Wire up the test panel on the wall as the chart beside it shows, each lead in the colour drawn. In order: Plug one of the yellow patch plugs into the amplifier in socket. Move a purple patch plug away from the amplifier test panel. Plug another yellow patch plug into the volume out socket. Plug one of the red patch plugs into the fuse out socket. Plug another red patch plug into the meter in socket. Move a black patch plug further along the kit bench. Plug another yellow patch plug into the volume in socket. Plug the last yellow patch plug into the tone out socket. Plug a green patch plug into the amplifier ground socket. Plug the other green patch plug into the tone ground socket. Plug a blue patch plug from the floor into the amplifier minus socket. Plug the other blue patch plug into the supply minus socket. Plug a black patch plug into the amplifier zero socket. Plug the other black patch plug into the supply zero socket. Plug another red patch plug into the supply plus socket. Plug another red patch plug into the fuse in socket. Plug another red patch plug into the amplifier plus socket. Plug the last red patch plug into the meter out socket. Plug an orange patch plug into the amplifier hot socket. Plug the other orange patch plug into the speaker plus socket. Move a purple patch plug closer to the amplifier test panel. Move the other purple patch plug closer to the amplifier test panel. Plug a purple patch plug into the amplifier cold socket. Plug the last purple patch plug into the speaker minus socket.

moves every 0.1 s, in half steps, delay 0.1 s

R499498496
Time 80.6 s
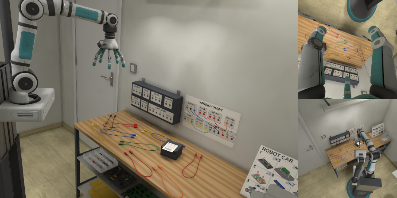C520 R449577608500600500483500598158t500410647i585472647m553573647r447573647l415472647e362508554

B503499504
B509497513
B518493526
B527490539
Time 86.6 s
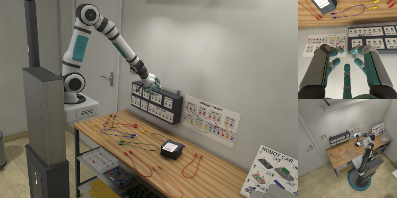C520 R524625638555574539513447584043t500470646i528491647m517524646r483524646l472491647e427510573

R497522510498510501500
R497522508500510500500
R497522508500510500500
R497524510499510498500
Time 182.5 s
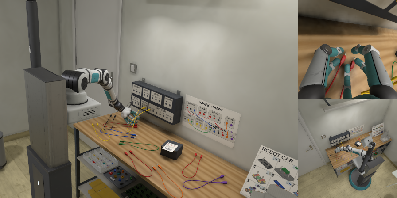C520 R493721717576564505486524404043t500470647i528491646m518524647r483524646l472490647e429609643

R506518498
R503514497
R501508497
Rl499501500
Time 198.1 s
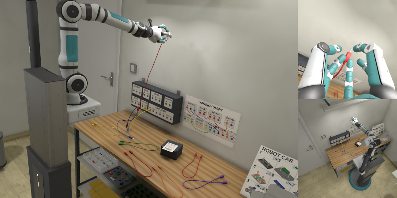C520 R533536657570518569562531428040t500464647i535489646m522530647r501511645l493490645e407507555

R495510493502496499500
R489522487504492499500
R482534481504488499500
R476544477506484500500
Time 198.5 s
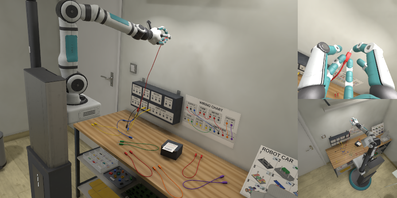C520 R530541655567516573567531432040t500464647i535489646m522530647r501511645l493490645e406507555

R473552474508484499500
R474554471510484498500
R475554469509486501500
R478554464507492502500
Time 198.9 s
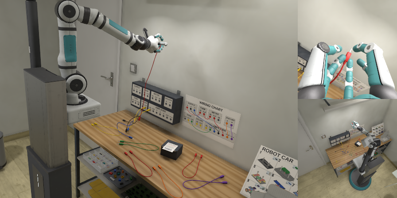C520 R524553649558510581574536443040t500464647i535489646m522530647r501511645l493490645e405507555

R484550459506496500500
R491544454504500499500
R502540450500508500500
R508534448496514500500
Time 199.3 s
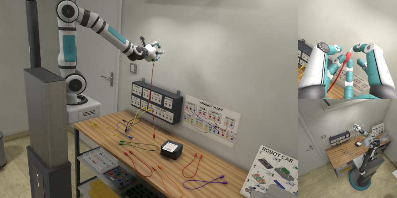C520 R522563640558508581574537443040t500464647i535489646m522530647r501511645l493490645e405507555

R511526449490518502500
R513520455486518503500
R511512466488516502500
R506508476490512502500
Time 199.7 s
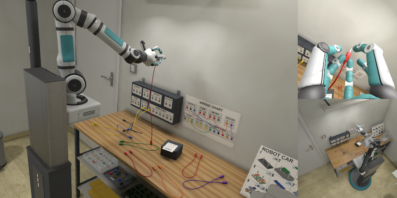C520 R525568630568515572565532432040t500464647i535489646m522530647r501511645l493490645e401507554

R502504489492508501500
hold
hold
hold
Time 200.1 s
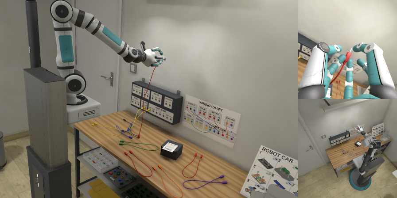C520 R525569629570517569563530428040t500464647i535489646m522530647r501511645l493490645e399507553

R501498497
hold
hold
hold
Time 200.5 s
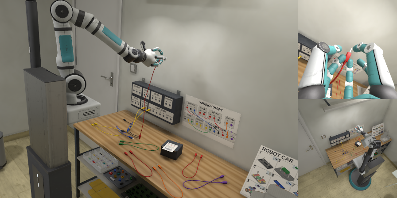C520 R525569629570517569563530428040t500464647i535489646m522530647r501511645l493490645e399507553

hold
hold
hold
hold
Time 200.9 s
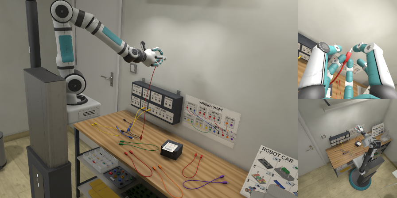C520 R525569629570517569563530428040t500464647i535489646m522530647r501511645l493490645e399507553

hold
hold
hold
hold
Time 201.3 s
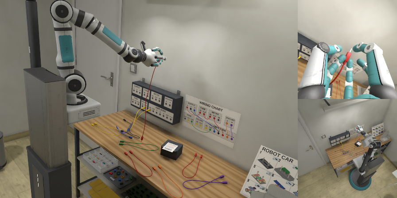C520 R525569629570517569563530428040t500464647i535489646m522530647r501511645l493490645e399507553

hold
hold
hold
hold
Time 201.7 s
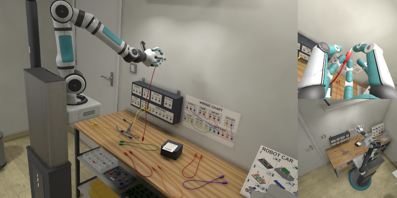C520 R525569629570517569563530428040t500464647i535489646m522530647r501511645l493490645e399507553

hold
hold
hold
hold
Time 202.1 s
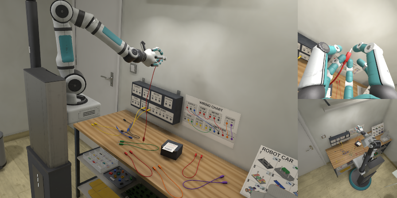C520 R525569629570517569563530428040t500464647i535489646m522530647r501511645l493490645e399507553

hold
hold
hold
hold
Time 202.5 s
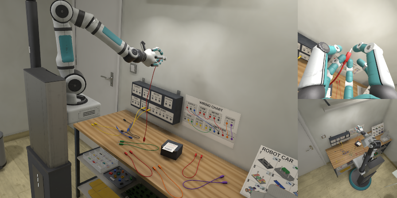C520 R525569629570517569563530428040t500464647i535489646m522530647r501511645l493490645e399507553

hold
hold
hold
hold
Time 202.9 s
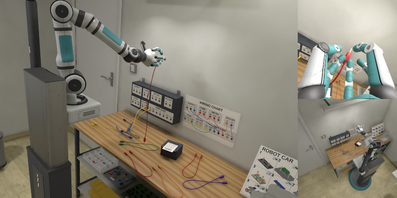C520 R525569629570517569563530428040t500464647i535489646m522530647r501511645l493490645e399507553

hold
hold
hold
hold
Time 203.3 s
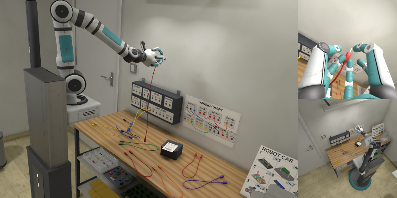C520 R525569629570517569563530428040t500464647i535489646m522530647r501511645l493490645e399507553

hold
hold
hold
hold
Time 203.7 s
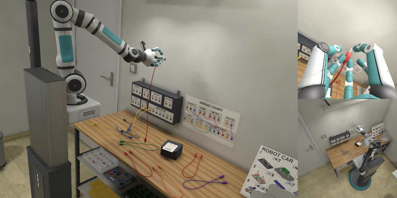C520 R525569629570517569563530428040t500464647i535489646m522530647r501511645l493490645e399507553

hold
hold
hold
hold
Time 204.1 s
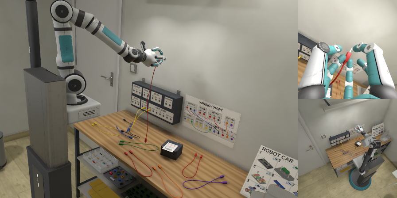C520 R525569629570517569563530428040t500464647i535489646m522530647r501511645l493490645e399507553

hold
hold
hold
hold
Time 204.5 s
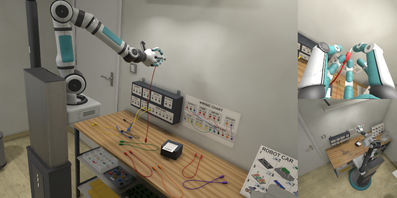C520 R525569629570517569563530428040t500464647i535489646m522530647r501511645l493490645e399507553

hold
hold
hold
R503498501501498502500
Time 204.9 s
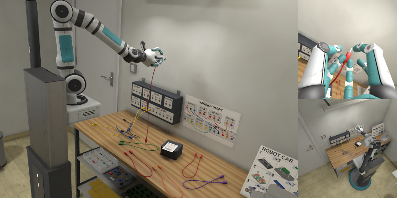C520 R525569629570517569563530428040t500464647i535489646m522530647r501511645l493490645e399507553

R511494511500496504500
R522492524499494509500
R535488540497490514500
R543486552494490519500
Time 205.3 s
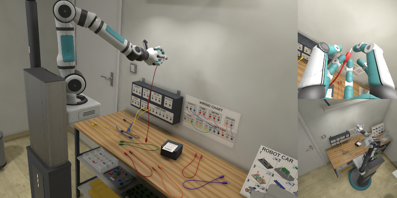C520 R530567635565523572564533431040t500464647i535489646m522530647r501511645l493490645e405507555

R549488561493492520500
R546494564490494519500
R528510564486496520500
R504528561486500520500
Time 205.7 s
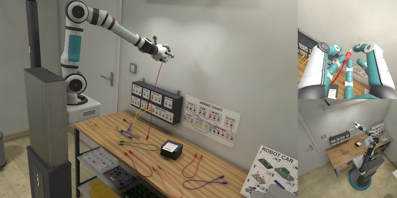C520 R539567649557539573562537431040t500464647i535489646m522530647r501511645l493490645e418507561

R473548549486504518500
R447564535485504516500
R428578525485506516500
R422584519486506514500
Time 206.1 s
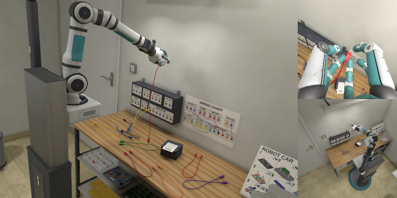C520 R528582658553554565555537425040t500464647i535489646m522530647r501511645l493490645e419507563

R424590520487504511500
R430594524489502511500
R436598535488500509500
R443598541486500508500
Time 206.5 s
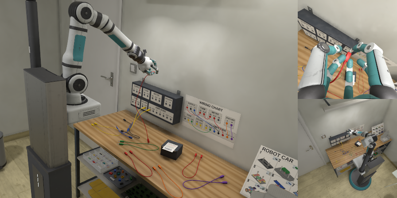C520 R512603664551564558550533420040t500464647i535489646m522530647r501511645l493490645e421508568

R453592546487500505500
R459584545489500504500
R461586549490498502500
R458592554491498499500
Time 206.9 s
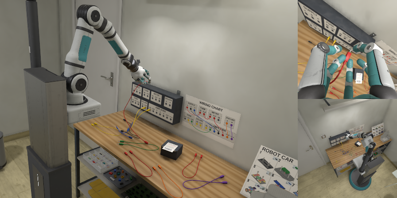C520 R503624675549570551550526417040t500464647i535489646m522530647r501511645l493490645e428511581

R457596557491498499500
R457596557493498498500
R461592555497498497500
R467586553500496496500
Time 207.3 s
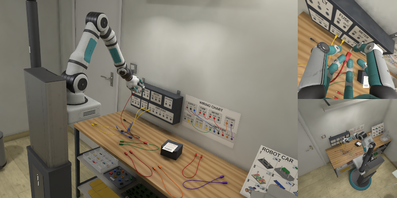C520 R493646689549572548551521416040t500464647i535489646m522530647r501511645l493490645e433521601

R481570552503496497500
R500552551506496498500
R523534549
R541520546
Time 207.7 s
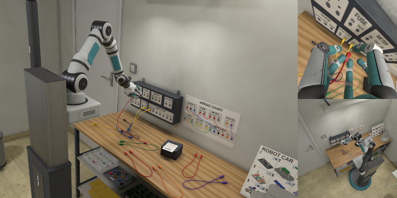C520 R493659701550570551553521418040t500464647i535489646m522530647r501511645l493490645e437532614

R546510542
R542506538
R532504528
R522502519
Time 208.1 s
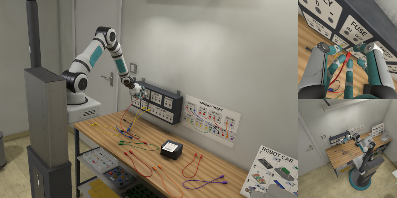C520 R502662710549571551553522418040t500464647i535489646m522530647r501511645l493490645e442539619

R512498508
R504496500
hold
hold
